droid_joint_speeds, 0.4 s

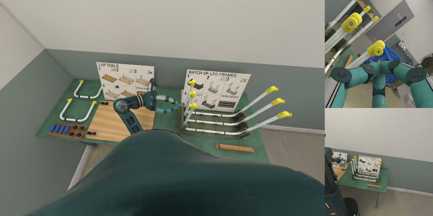R joints -22 11 125 -85 -103 120, 342 -124 347, -37 -93 -1, -87 34 34, 0, tips 0 -6 151, 7 4 152, -7 4 151. Torso joints 601. Base. Camera 95 -13 779, 48 -10 -87, -20 -98 0

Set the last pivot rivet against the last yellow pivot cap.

[0.01, 0.02, -0.01, 0.01, 0.01, -0.01, 1.00, 0.000, 0.000, 0.000, 0.000, 0.000, 0.000, 0.003, 0.001, 0.002, 0.000, 0.000, 0.000, 0.000]
